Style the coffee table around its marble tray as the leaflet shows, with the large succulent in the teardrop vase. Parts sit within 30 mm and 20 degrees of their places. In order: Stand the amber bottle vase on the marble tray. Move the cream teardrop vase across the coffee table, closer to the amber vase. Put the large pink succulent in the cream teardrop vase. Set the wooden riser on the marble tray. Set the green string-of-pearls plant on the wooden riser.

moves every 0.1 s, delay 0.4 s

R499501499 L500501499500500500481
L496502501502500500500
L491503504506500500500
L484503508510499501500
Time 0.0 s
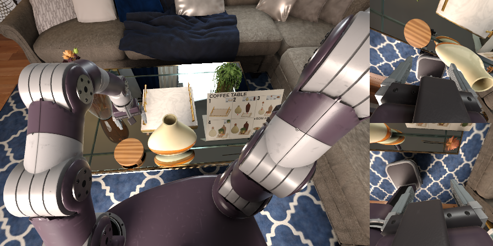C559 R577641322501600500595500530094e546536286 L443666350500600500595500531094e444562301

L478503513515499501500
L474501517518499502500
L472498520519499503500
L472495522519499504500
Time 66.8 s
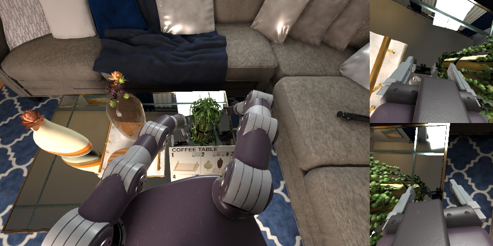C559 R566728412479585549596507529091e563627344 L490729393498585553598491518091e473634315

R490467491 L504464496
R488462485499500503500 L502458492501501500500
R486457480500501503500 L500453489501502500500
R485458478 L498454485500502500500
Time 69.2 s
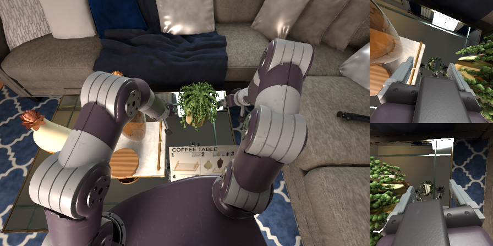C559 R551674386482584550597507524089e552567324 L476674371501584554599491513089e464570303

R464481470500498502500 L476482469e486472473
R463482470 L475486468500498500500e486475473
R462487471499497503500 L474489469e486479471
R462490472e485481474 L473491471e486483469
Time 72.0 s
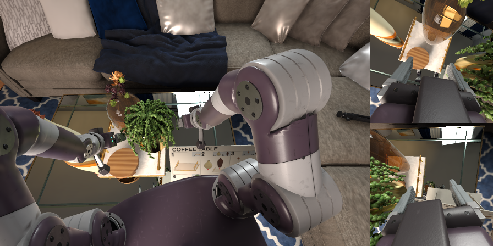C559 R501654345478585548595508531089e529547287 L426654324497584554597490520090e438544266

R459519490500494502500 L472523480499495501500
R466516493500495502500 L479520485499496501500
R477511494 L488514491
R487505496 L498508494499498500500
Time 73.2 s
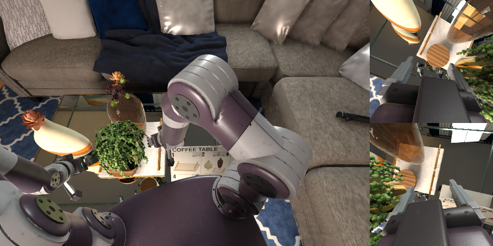C559 R474668335473585545591508540090e506556295 L400668308490584553595491531090e417553268

R465536510500494502500 L484540498500494500500
R467537514500493502500 L487540501499494500500
R470536517501493502500 L490540505499495500500
R474536520501494502500 L493542509499495499500
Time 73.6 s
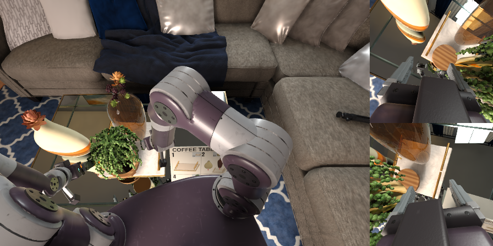C559 R463680337470585544588507546089e498565300 L392679305487584553593491536089e408562270

R476534522501494502500 L495541511499495499500
R480529518500495502500 L499532510499496500500
R485521514500496503500 L501523509
R490510506 L504512505499499500500
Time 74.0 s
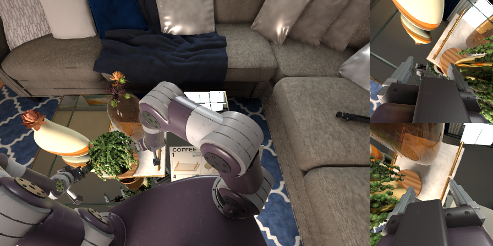C559 R452696344467585541585507553089e488582307 L383695307483584552590491543089e398578273

R493501501501499502500 L506505502
hold
hold
R495502498 L508506501
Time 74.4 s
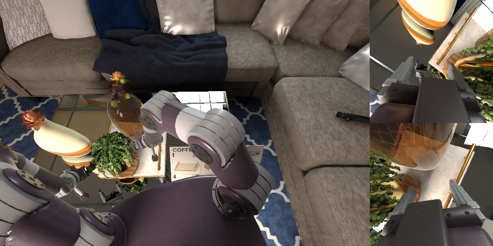C559 R447708351465585539582508557090e486596313 L381707310481584551587491548090e395591278

R496507498 L510511501
R496509498 L510513500
R495507498 L509512500
R494506498 L508510500
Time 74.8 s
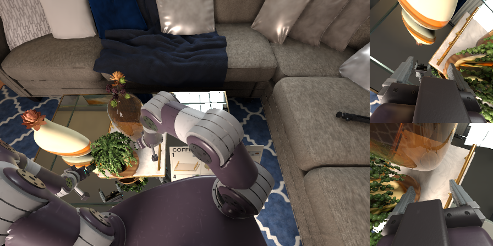C559 R447709352465585539582508557089e485597314 L380708311480584550587491548089e395592279

R494505498 L508509500
R494502499
hold
hold
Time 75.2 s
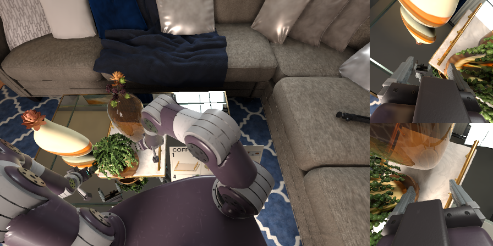C559 R447713351465585539582508557089e485601314 L381712311480584550587491548089e394596280

R494499498 L508504500
R494501498 L508506500
hold
hold
hold
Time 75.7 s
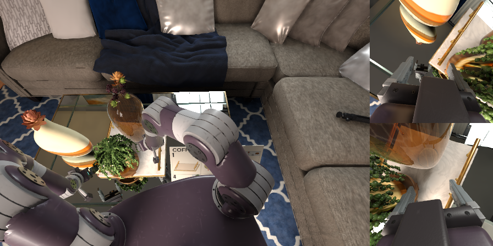C559 R447715351464585539582508557089e485603315 L381714311480584550587491548089e394598280

R499501502 L504504499499500500500
R503501503 L501503496
R506498502 L499499494
R508493500 L500494491
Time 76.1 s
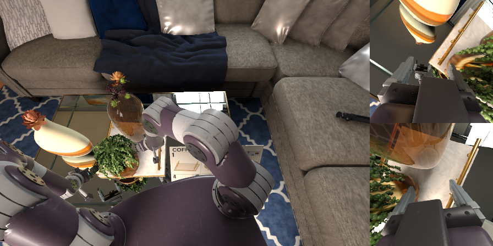C559 R447715352464584539582509557089e484603315 L381714311481584551587491548089e393599281

R511484496 L502485487
R513477491 L505478484
R513474489 L506475483
R512473491 L505474482
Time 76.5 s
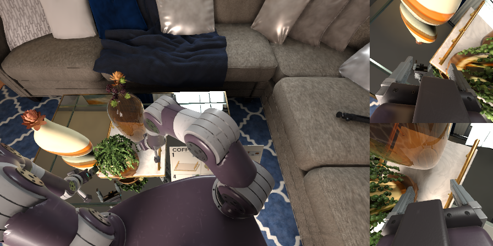C559 R448714352463584539581509558093e486602316 L380715310481584551587491548093e392599279

R509468496 L503472480
R506463500 L500472478
R503458501 L490479481500501500500
R502456501 L481490485500502499500
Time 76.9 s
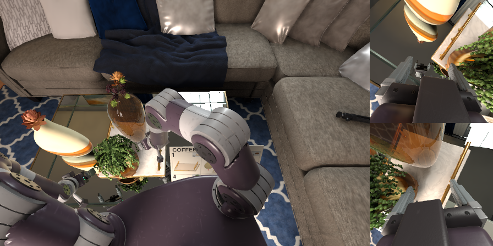C559 R452707350463584539581509558094e489593314 L381708304481584550587491548094e393591274

R501455501 L478497489500501499500
R500456501 L481500492500499500500
R500465501 L489500496
R500476500
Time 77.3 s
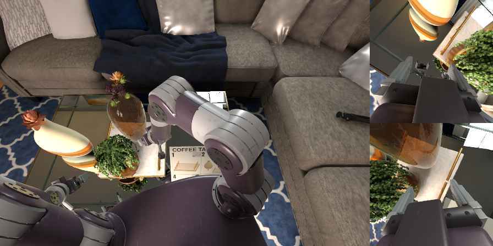C559 R455690348463584539581509558094e494579311 L380695295481584550587492548094e393580265

R501489500
R501497500
hold
hold
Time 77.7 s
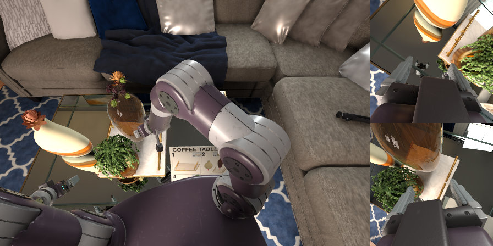C559 R456673349463584539581509558094e500565305 L372694292481584550587491548094e389579261

hold
hold
R503501501 L502501500
R503502501
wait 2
L501501500
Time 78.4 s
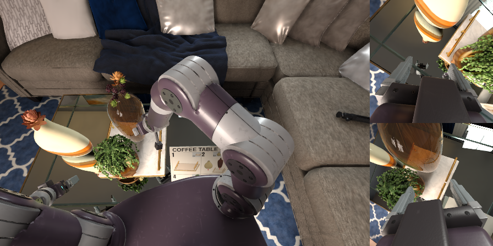C559 R456670348463584539581509558094e501563304 L372694292481584550587491548094e389579261

hold
hold
hold
hold
